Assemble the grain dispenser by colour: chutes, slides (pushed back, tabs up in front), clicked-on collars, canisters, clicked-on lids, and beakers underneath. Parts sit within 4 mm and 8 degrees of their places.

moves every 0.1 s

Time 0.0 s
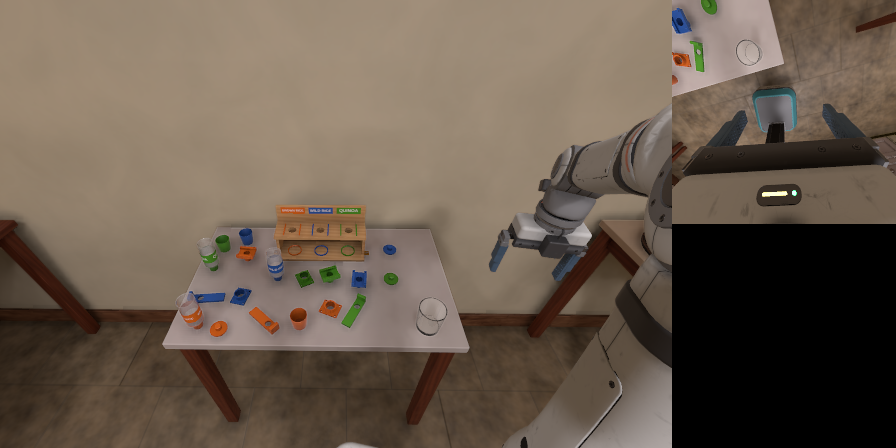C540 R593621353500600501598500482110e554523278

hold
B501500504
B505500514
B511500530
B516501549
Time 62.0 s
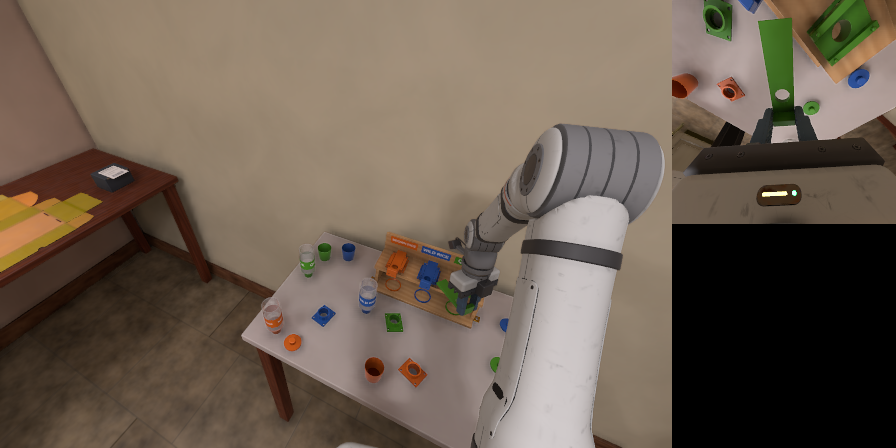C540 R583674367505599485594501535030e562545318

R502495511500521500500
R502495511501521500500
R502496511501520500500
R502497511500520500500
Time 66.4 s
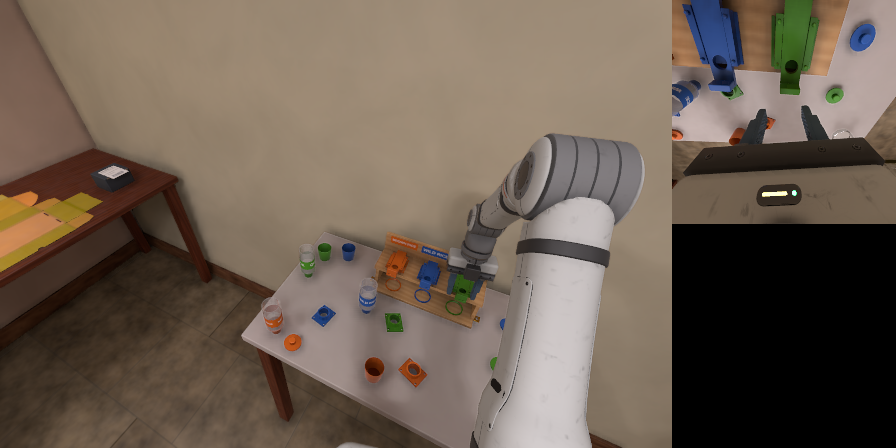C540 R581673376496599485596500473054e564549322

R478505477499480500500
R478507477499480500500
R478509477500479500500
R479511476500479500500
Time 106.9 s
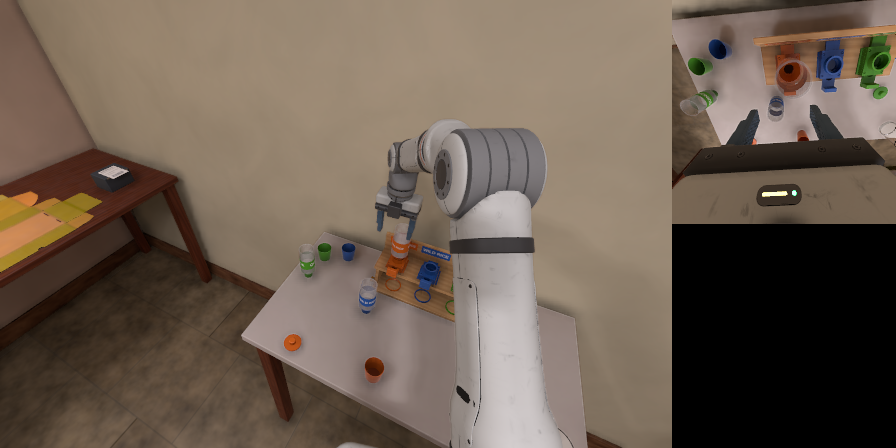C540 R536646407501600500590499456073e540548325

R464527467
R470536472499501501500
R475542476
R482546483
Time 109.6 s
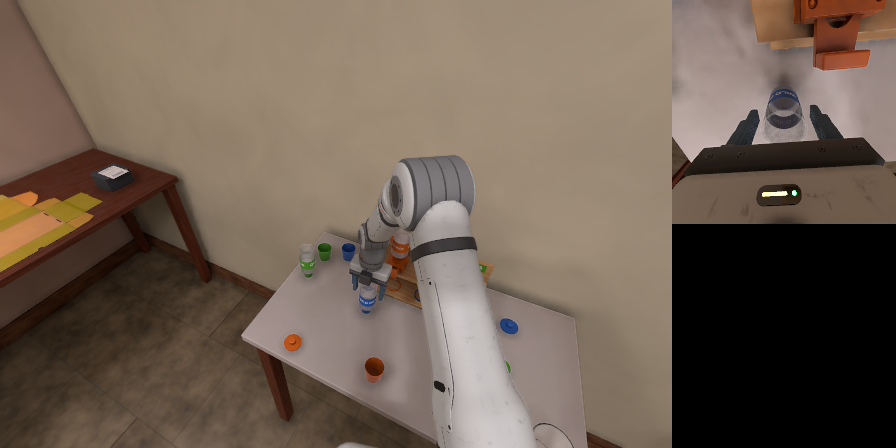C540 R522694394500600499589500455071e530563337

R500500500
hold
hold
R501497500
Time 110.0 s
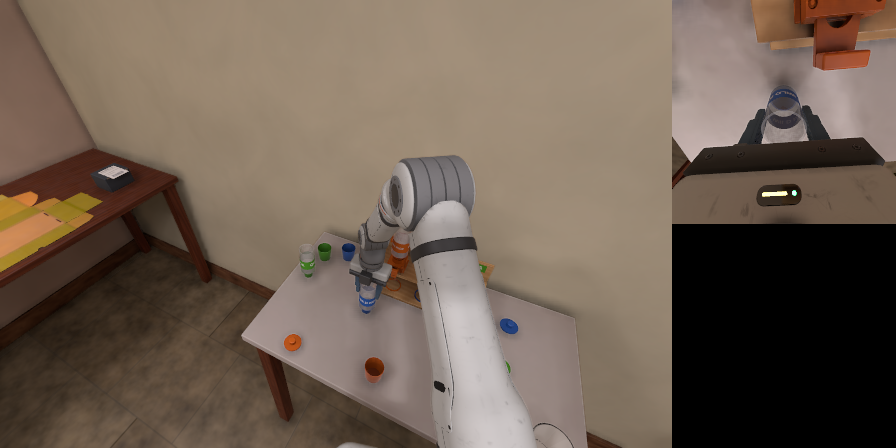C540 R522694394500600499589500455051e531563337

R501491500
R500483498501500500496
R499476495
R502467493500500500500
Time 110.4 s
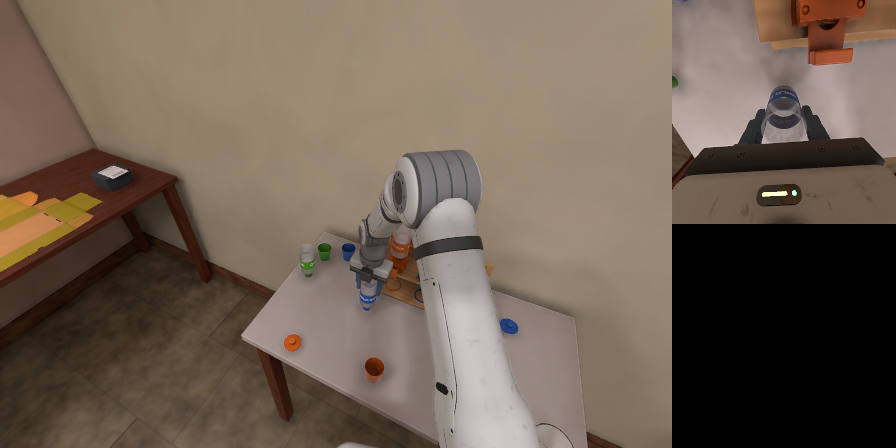C540 R522688393500600500589500455051e531559333

R508459493
R517454495
R526454497
R533457501
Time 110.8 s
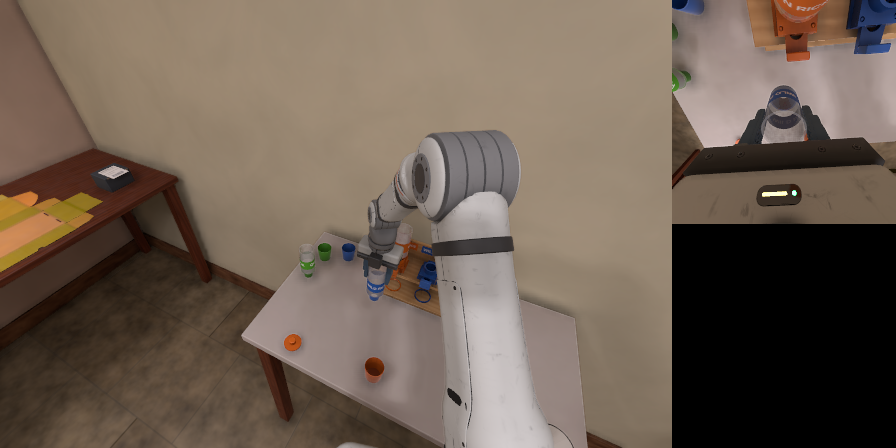C540 R528671391500600500589500455051e535548324

R538461505
R541466508
R544470510
R546475512
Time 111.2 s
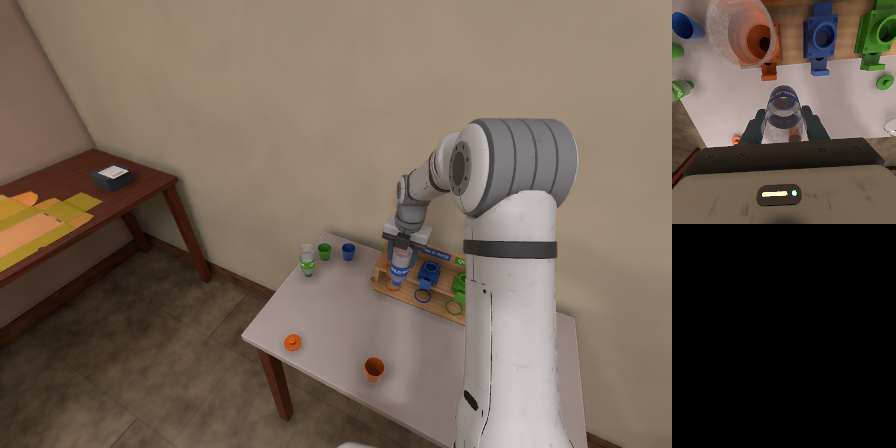C540 R544656394500600500589500455051e543543319

R547479515
R546485517
R543492519
R534499518
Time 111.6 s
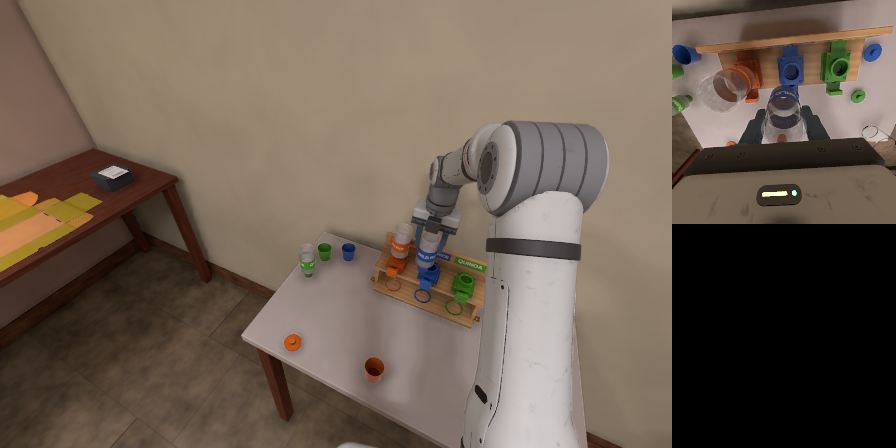C540 R563650400500600500589500455051e552545321

R523504516
R513505511
R506504506
R502503503
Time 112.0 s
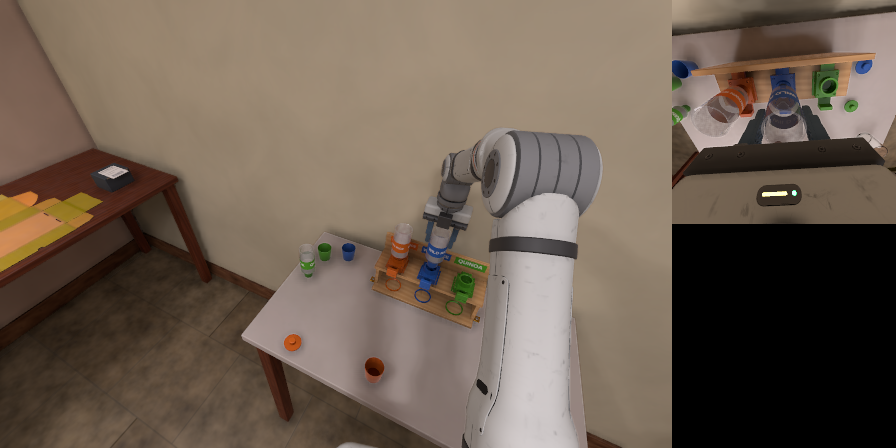C540 R570651405500600500589500455051e555549325

hold
hold
hold
R500504499
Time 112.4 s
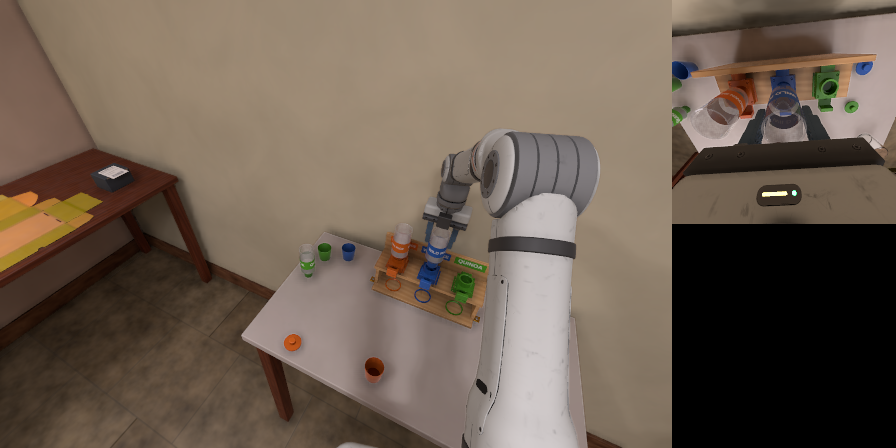C540 R570652406500600500589500455051e555550325

R500508499
R500512499
R500512500
R499512500
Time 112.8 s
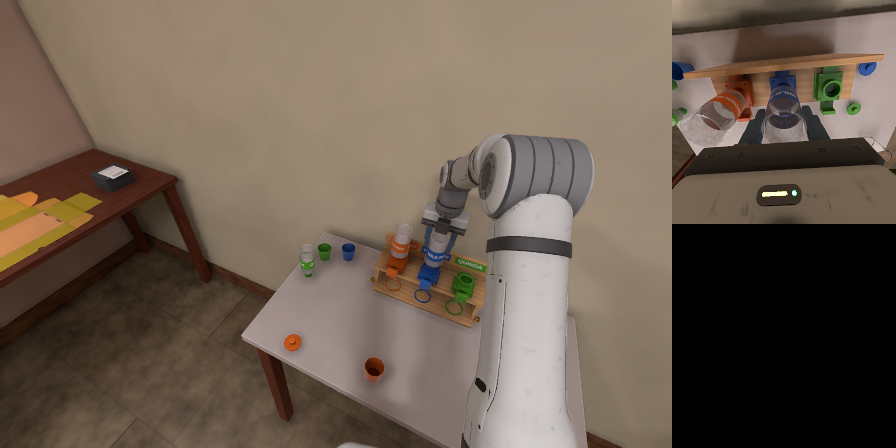C540 R570657406500600500589500455051e555551327

R499510500
R500506499
hold
hold
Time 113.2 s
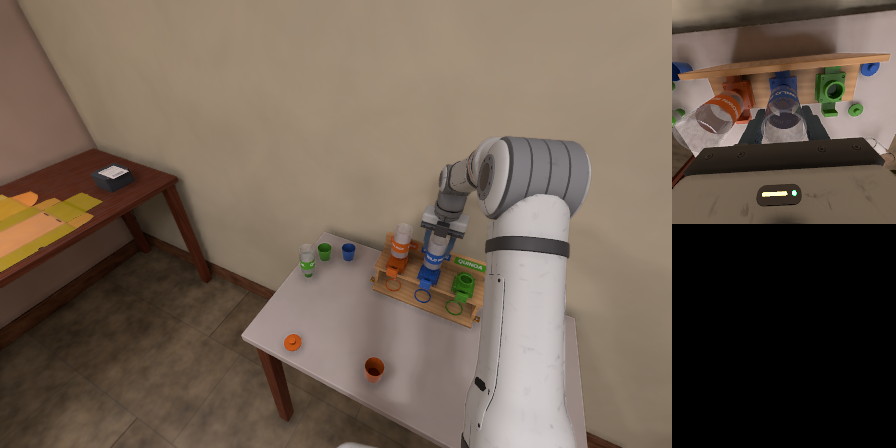C540 R570659405500600500589500455051e556552327

hold
R500501500500500500514
hold
hold
hold
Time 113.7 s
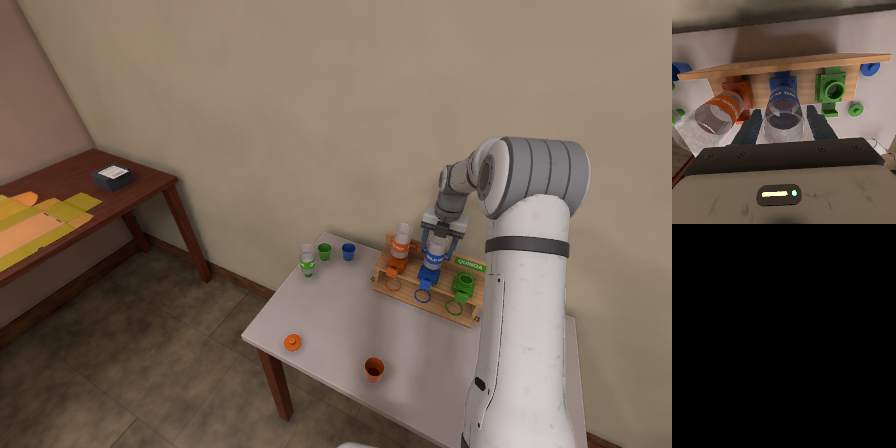C540 R570659405500600500589500455065e556552327

hold
R500499500
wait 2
R500493500
R500484500
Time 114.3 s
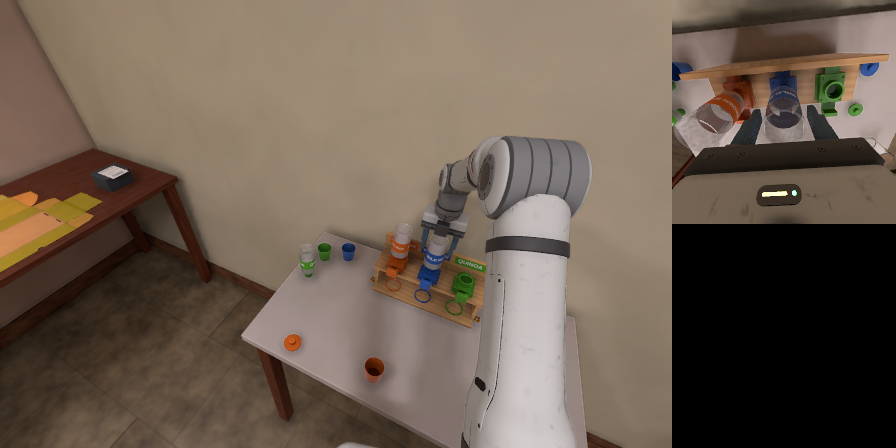C540 R570657405500600500589500455065e555552327

R500472500
R498466500
R490465502
R480469506499500500509
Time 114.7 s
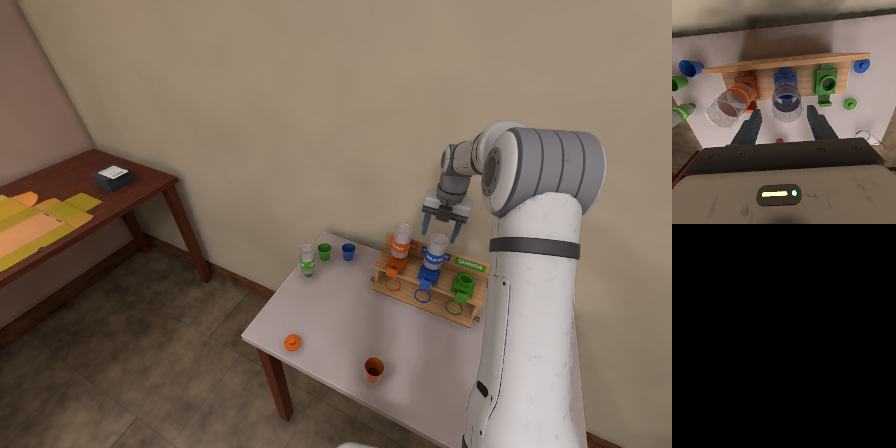C540 R567644406500600500589500455065e554548323

R465478510
R453488513
R445496514
R444500514
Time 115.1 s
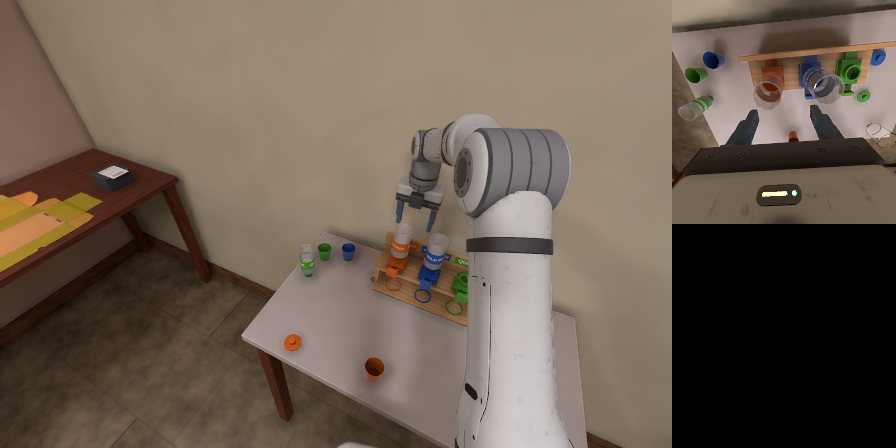C540 R548640411500600499589499455074e546548324

R445505514
R445508514
R445510515501500500500
R446512515
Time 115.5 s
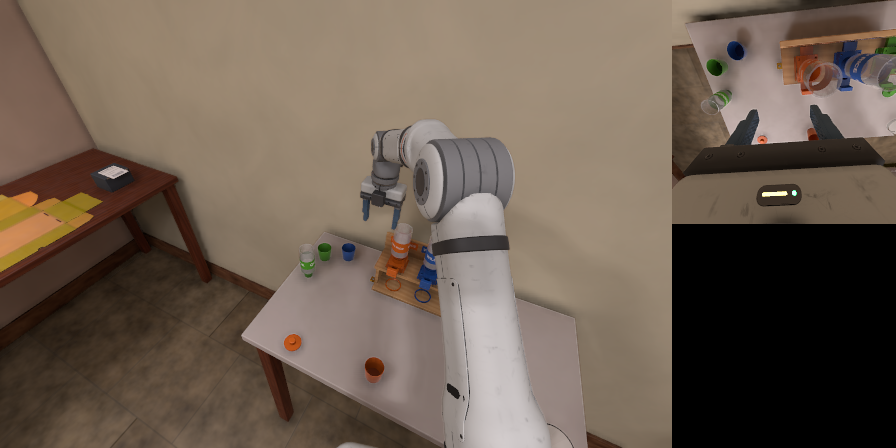C540 R526643417501600499589499455074e536553329

R447514514
R447516514
R447518514
R448519513
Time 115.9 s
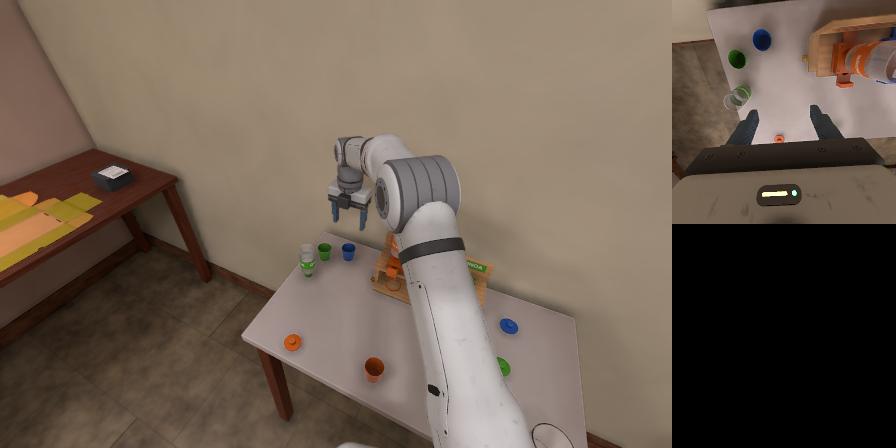C540 R504649422501600500589499455074e525563335

R449522513
R450524513
R452529513
R455531512
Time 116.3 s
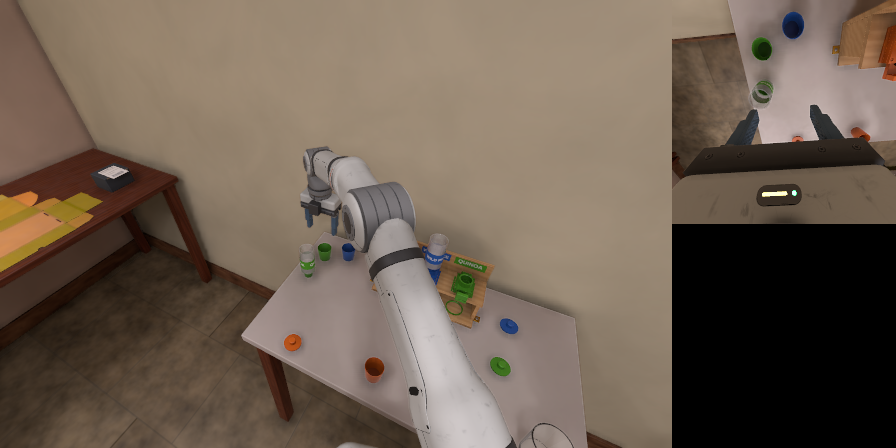C540 R484660427501600499589499455074e514577342

R461535510
R469535508
R480531505
R490523503
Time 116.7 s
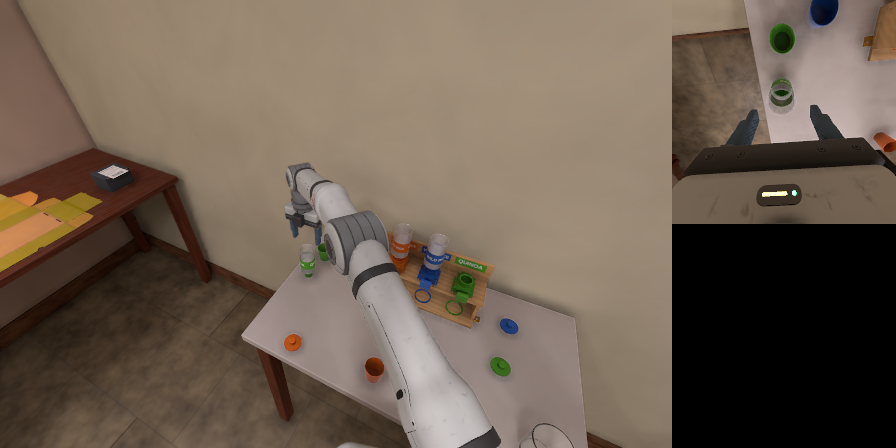C540 R473673430500600499589499455074e507595346

R496514501
R499508500
hold
hold
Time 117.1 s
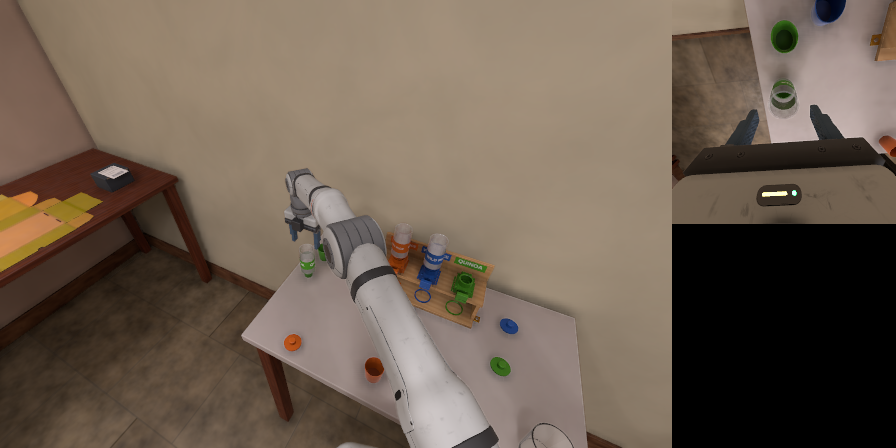C540 R472676430500600500589500455074e506598346

hold
hold
R500505500
R500512500
R500522500
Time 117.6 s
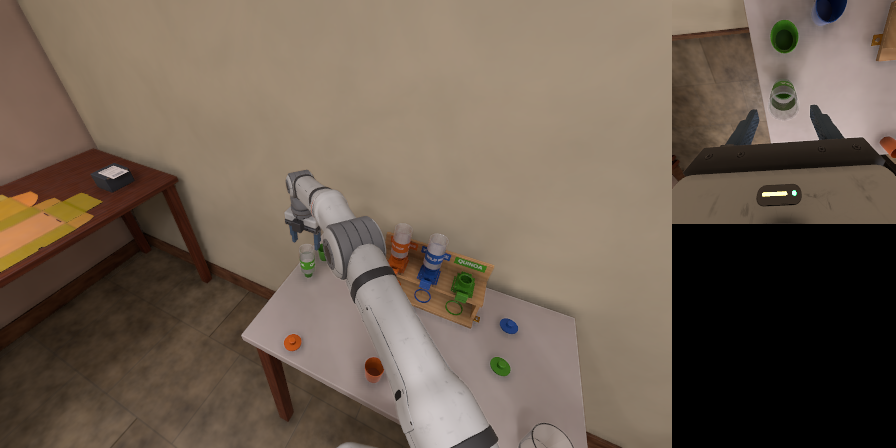C540 R472678430500600500589500455074e506599347

R499528500
R500530500
R500527500
R500520500
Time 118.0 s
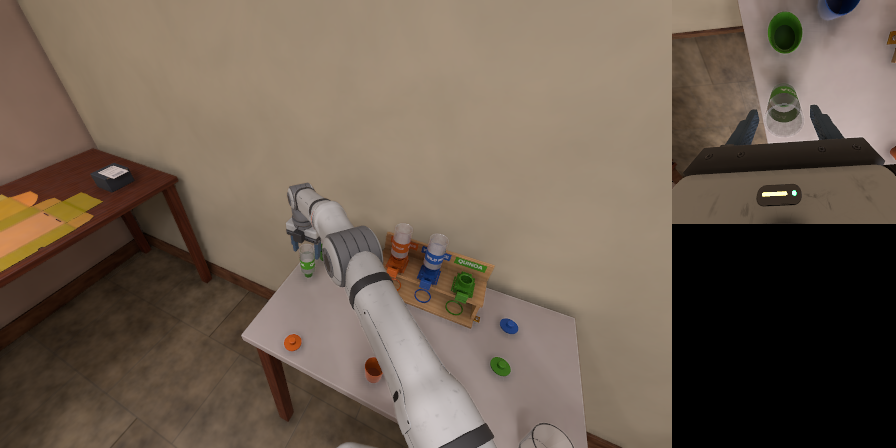C540 R472690430500600500589500455074e506606348

R500513499
R500506499
hold
hold
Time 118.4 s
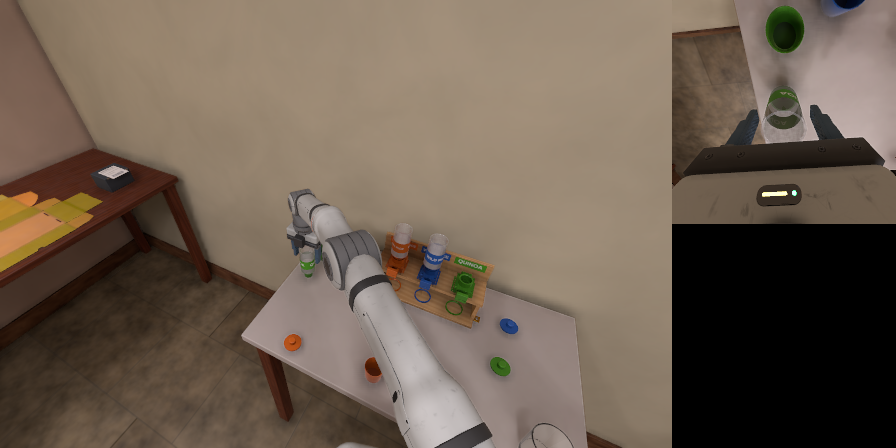C540 R472693430500600500589500455074e506608348

hold
R500499500500500500474
hold
hold
hold
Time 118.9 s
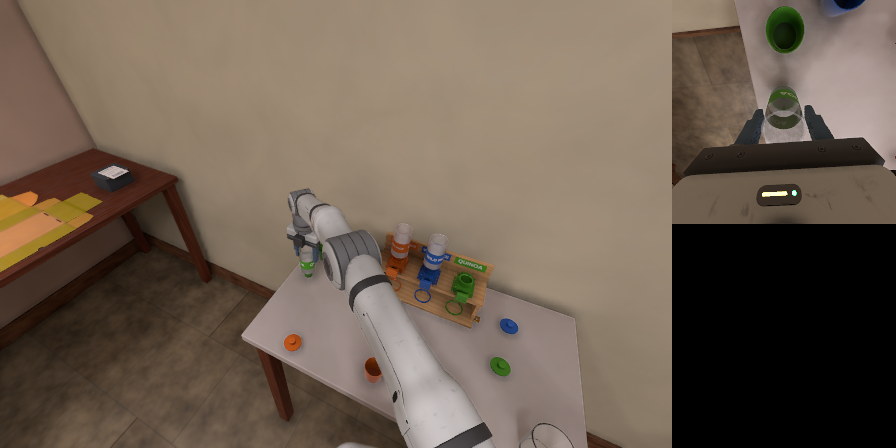C540 R472693430500600500589500455054e506608348

hold
hold
R500497500
R500491500500500500497
R499484497
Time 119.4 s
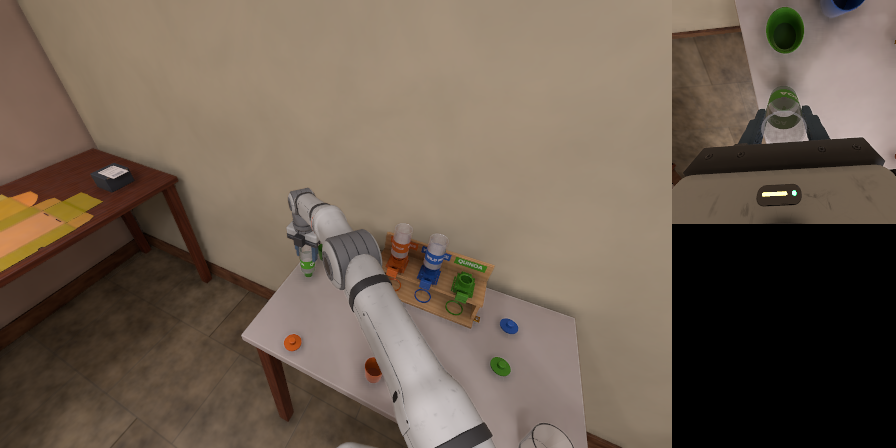C540 R472692430500600500589500455051e506608348

R498480490
R502476481
R511469473
R523464468
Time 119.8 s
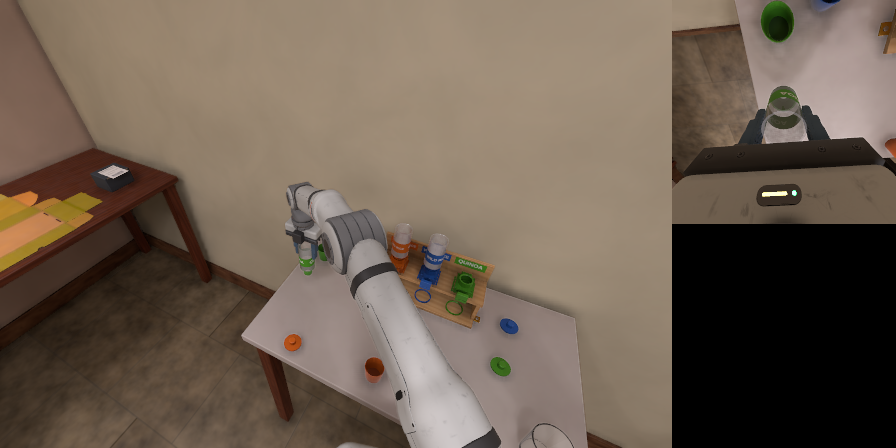C540 R474683424500600500589500455051e507590344

R532464468
R539468470
R543471473
R546473475
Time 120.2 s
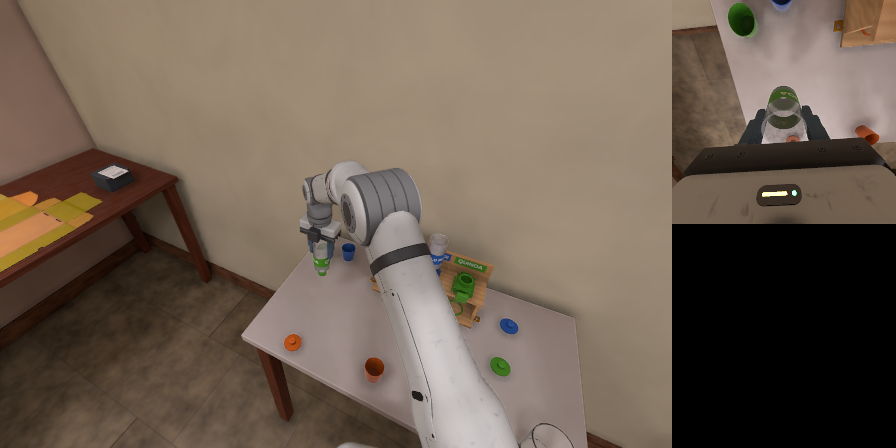C540 R488669412500600500589500455051e515566335

R547475476
R549477478
R550478479
R551479481
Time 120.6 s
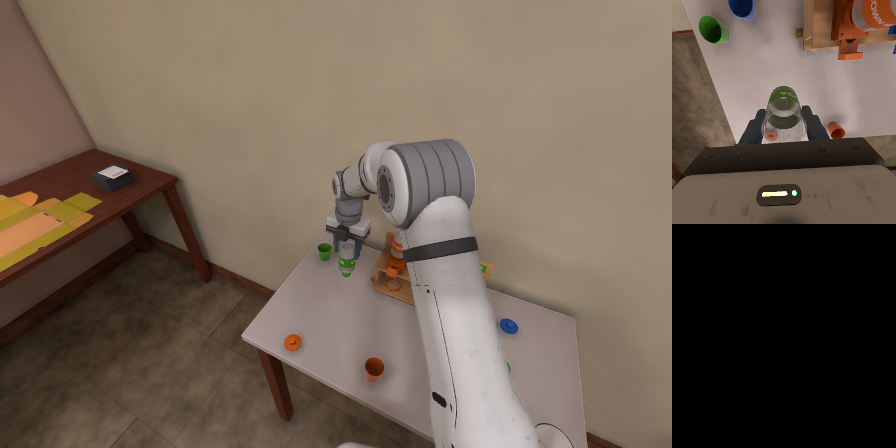C540 R508660403500600500589500455051e526552327

R551480481
R552482483
R553483484
R554484485
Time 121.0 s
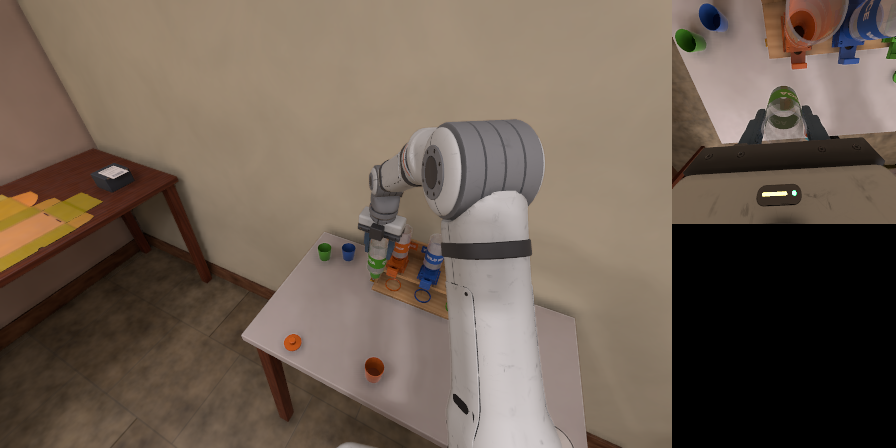C540 R529653396500600500589500455051e536543319

R554485485
R555487486
R555488488
R556490490
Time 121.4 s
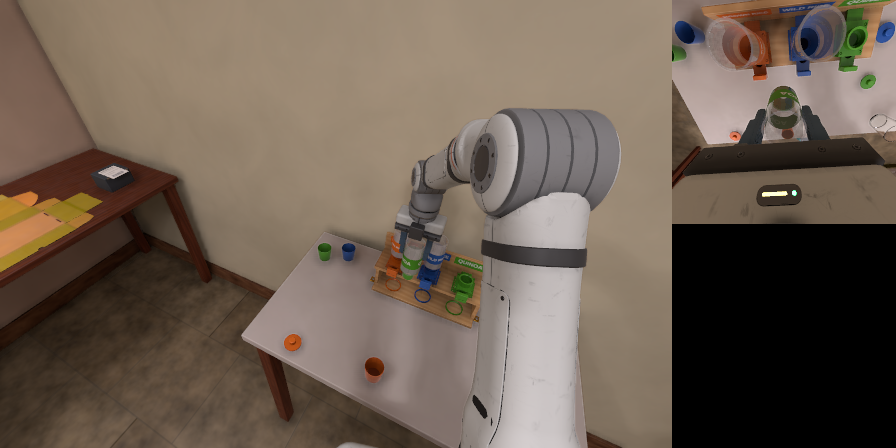C540 R551647391500600500589500455051e546539313

R556492492
R557495494
R557498497
R555504502
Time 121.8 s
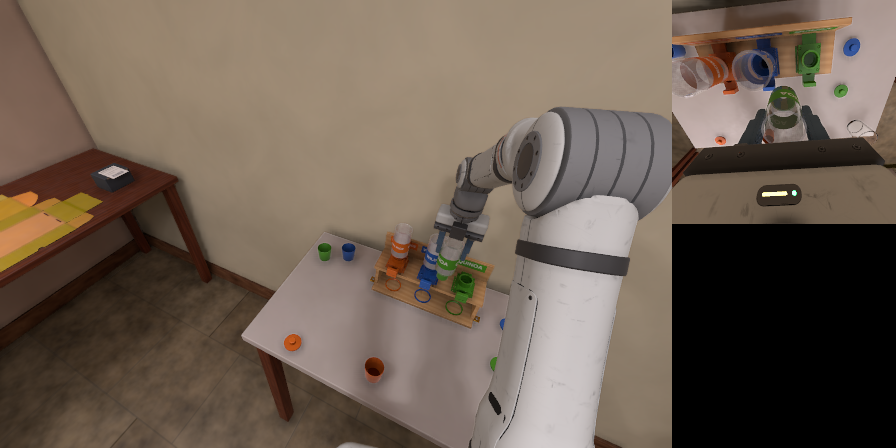C540 R574645388500600500589500455051e556538311

R550510507
R540513511
R526514512
R514511510
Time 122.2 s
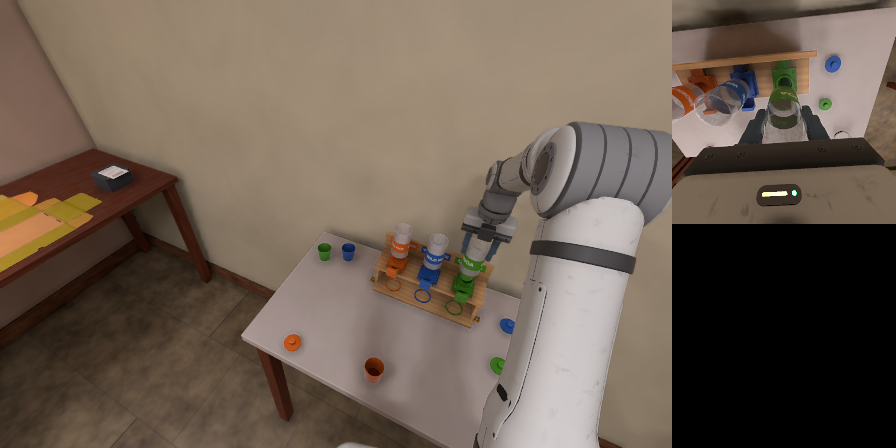C540 R591650392500600500589500455051e564544317

R505507507
R502503503
hold
R500500500
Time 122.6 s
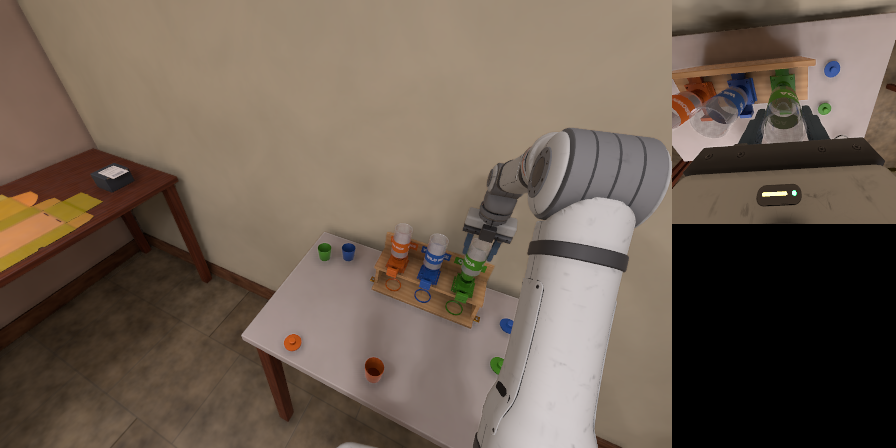C540 R593652394501600500589499455051e565546319

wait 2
R500503500
R500506500
R500508500
R500508500
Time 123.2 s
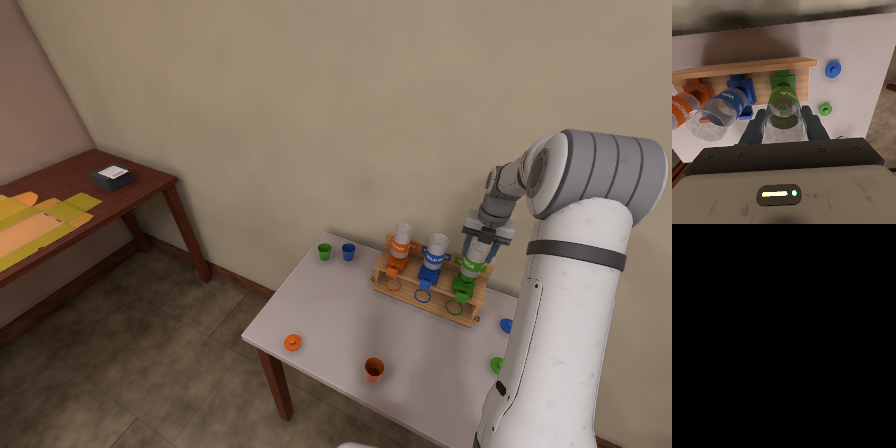C540 R593654394501600500589499455051e566547319

R500509500
R500510500
R500510499
R500507499
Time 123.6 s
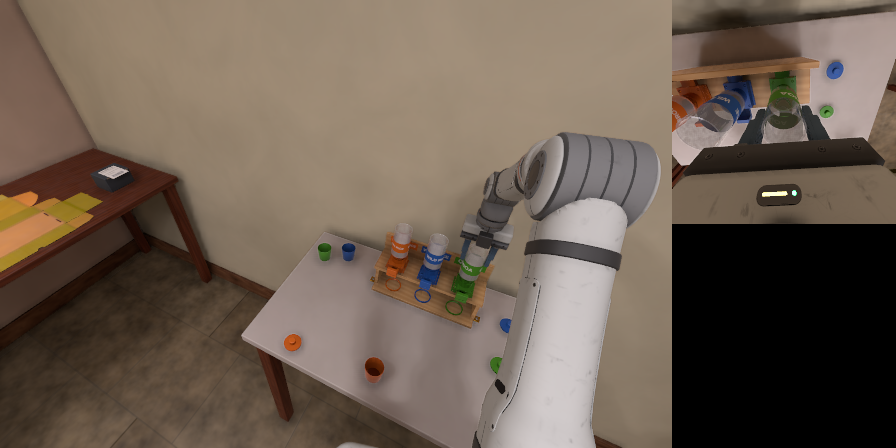C540 R593658394501600500589499455051e566549321

R500504499
R500501500
hold
hold
R500501500500500500514
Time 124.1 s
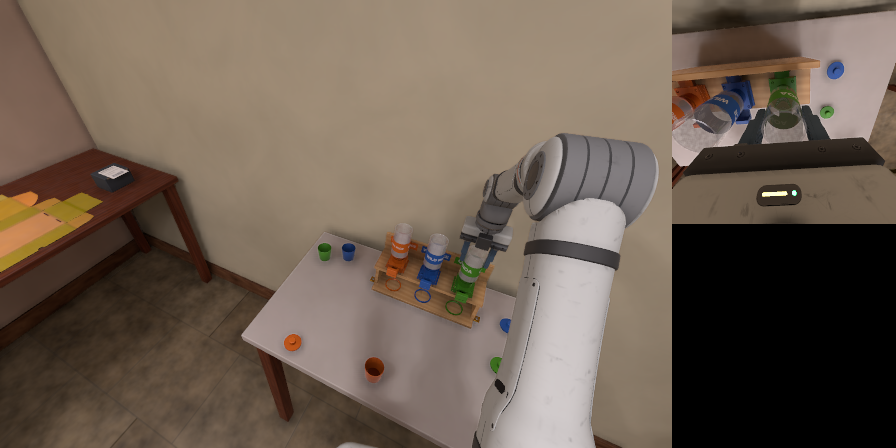C540 R593659394501600500589499455051e566549321

hold
hold
hold
hold
hold
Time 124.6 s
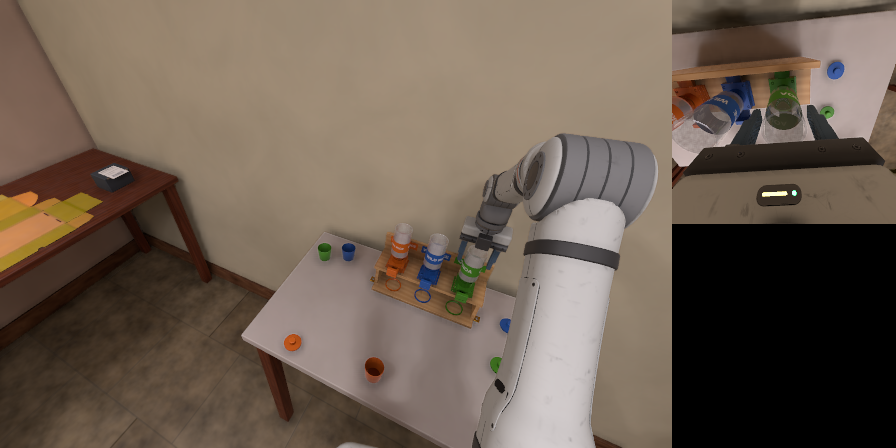C540 R593659394501600500589499455065e566549321

R500492500
R500484500
R500473500
R499467499
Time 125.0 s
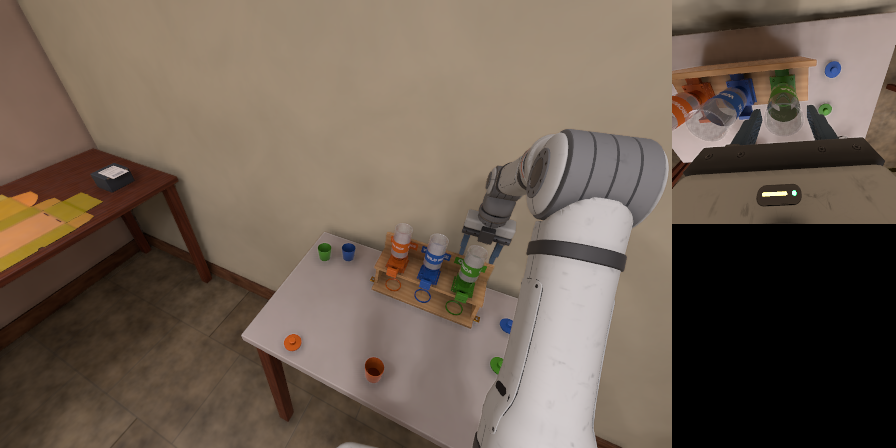C540 R593651394501600500589499455065e566547319

R491467498
R480475496500500500477
R464486492
R453496489
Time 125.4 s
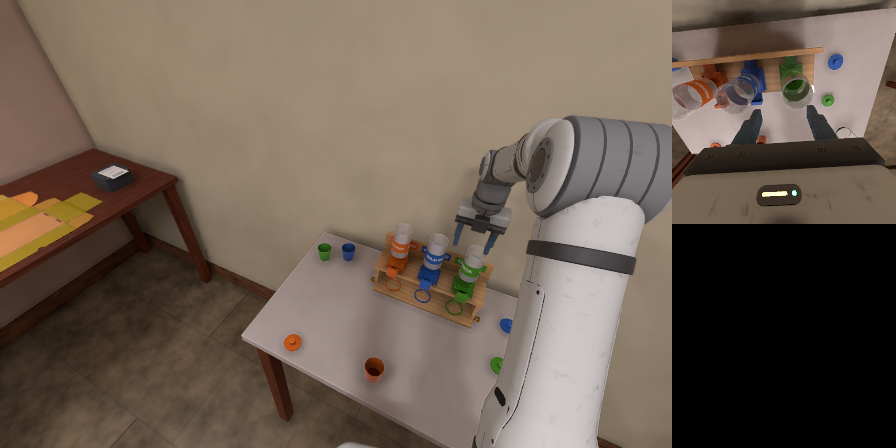C540 R582643392501600500589499455060e560541314

R446504487
R444508487
R445511488
R446513488
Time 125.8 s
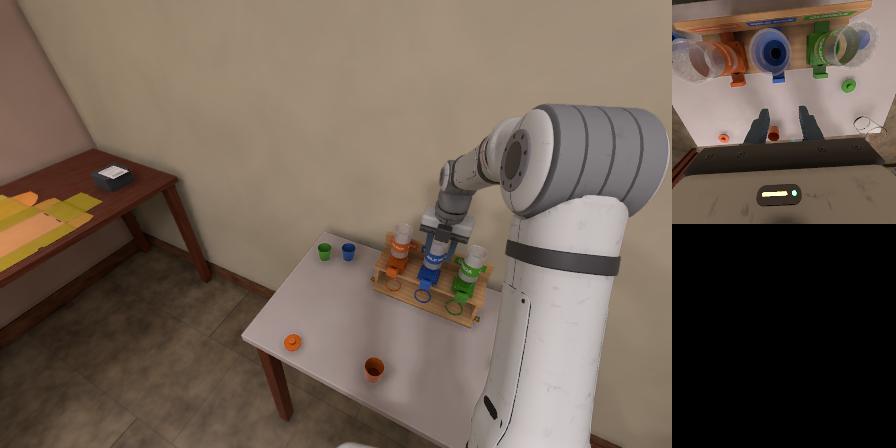C540 R560646386501600500589499455042e551537310

R446515488
R446516487
R447518488
R447518488
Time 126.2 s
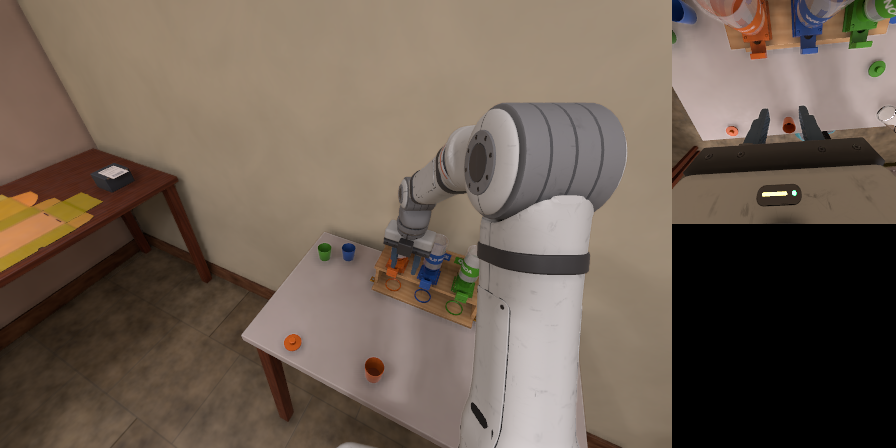C540 R539653381501600500589499455042e542536310

R447520488
R448520487
R449521488
R449522488
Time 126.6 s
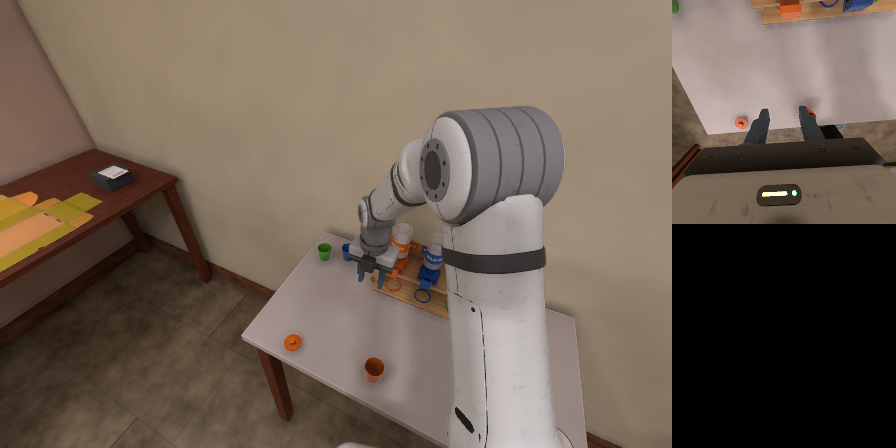C540 R517662376501600500589499455042e532538311

R449524488
R449525489
R450525489
R451526489
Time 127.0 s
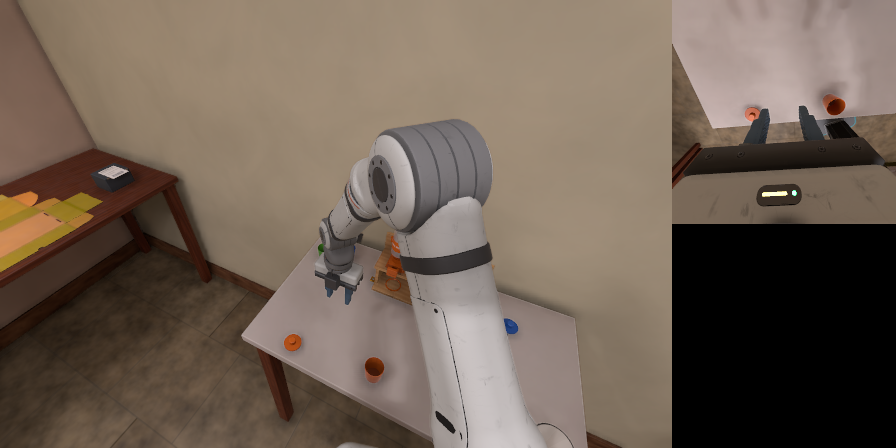C540 R497672372501600500589499455042e520543315

R452528489
R452530489
R454532489
R456533490
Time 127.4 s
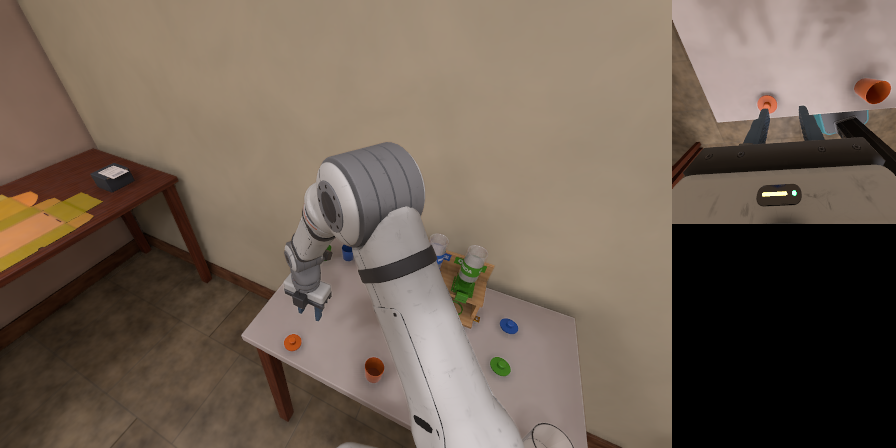C540 R478684367501600500589499455042e507551319

R462535491
R468535493
R479531495
R488523497
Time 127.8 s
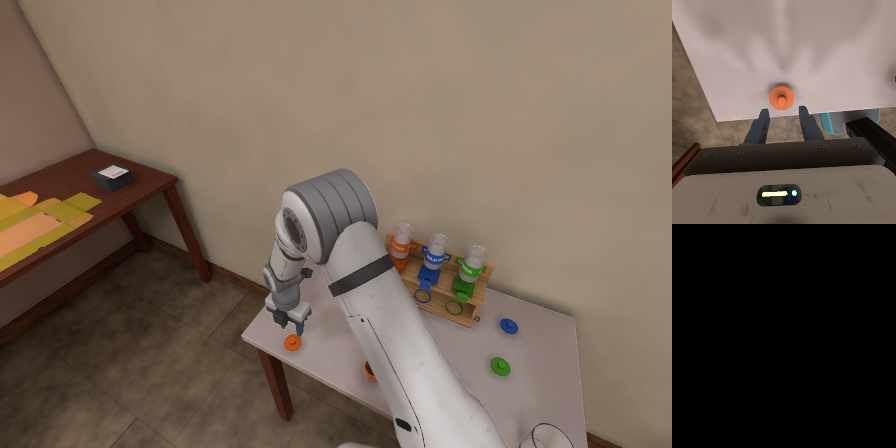C540 R466698364501600500589499455042e496561322

R495514499
R499508499
R500503500
hold
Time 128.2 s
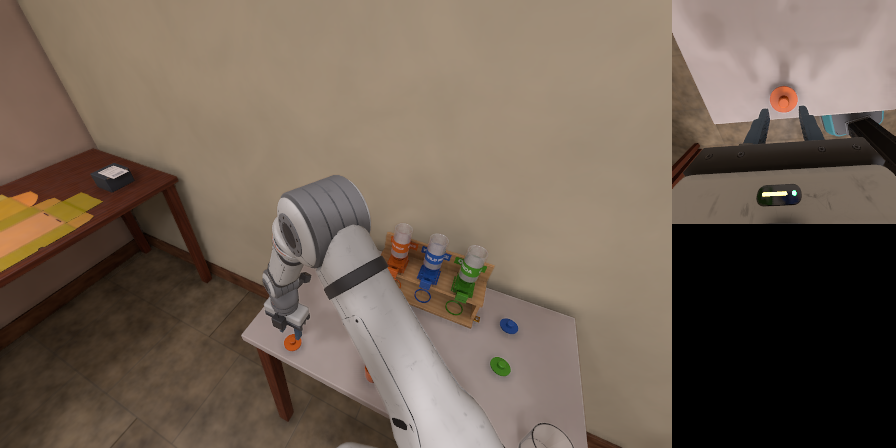C540 R465701364500600500589500455042e494565324

hold
R500506500
R500514500
R500523499
R500526500
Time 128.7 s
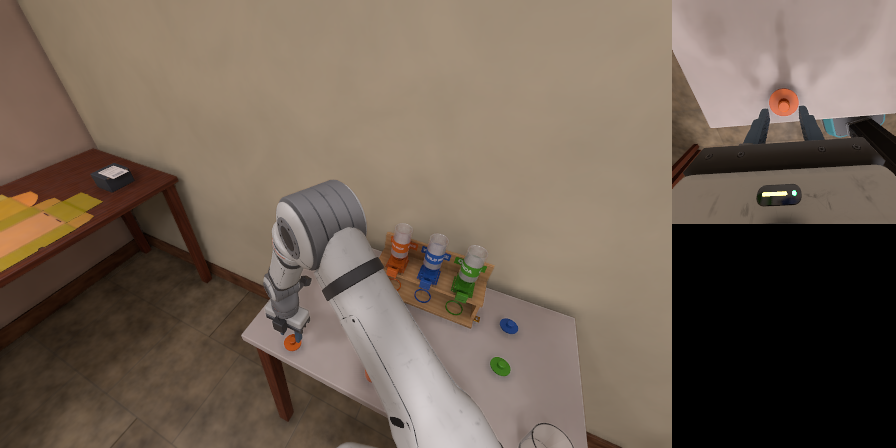C540 R465706364500600499589500455042e493568326

R500522500
R500515500
R501508500
hold
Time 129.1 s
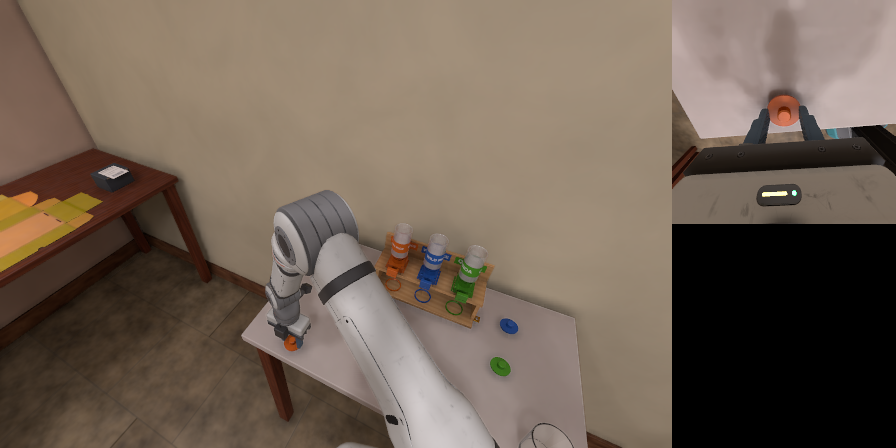C540 R465713364500600500589500455042e491573328

R500500500
hold
hold
R500500500500500500460
R500500500500500500460
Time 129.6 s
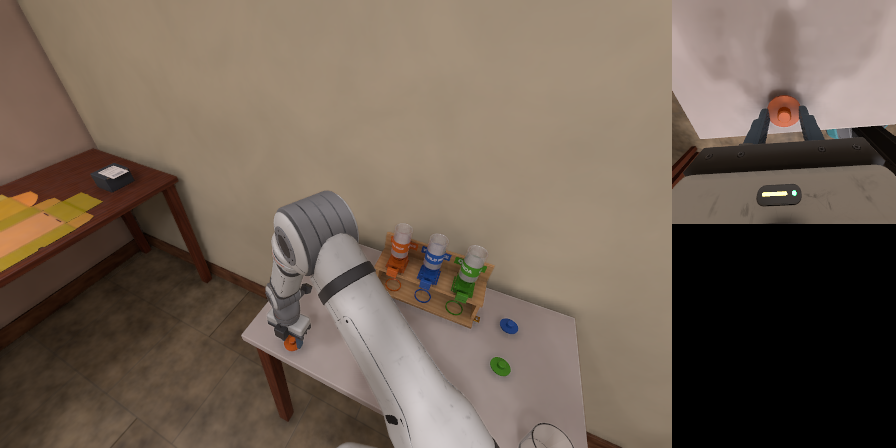C540 R465713364500600500589500455042e491573328

R500500499500500500460
R500499499500500500461
hold
hold
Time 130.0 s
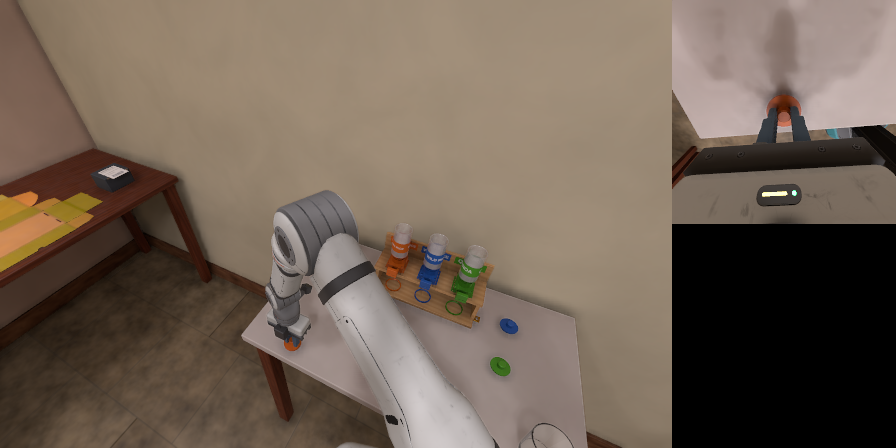C540 R465713364500600500589500455019e491573328

R501500500
hold
R500496500
R500490500
R502479501
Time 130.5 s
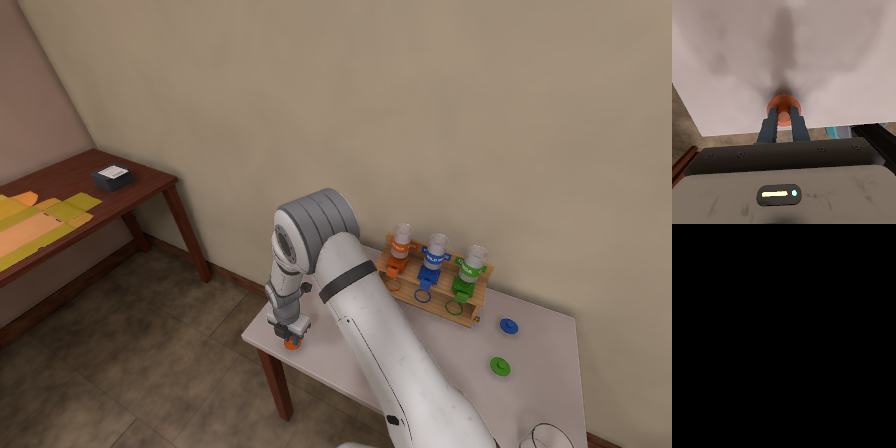C540 R466710364500600500589500455018e492572327

R505468504
R511458508
R519454512
R526454516
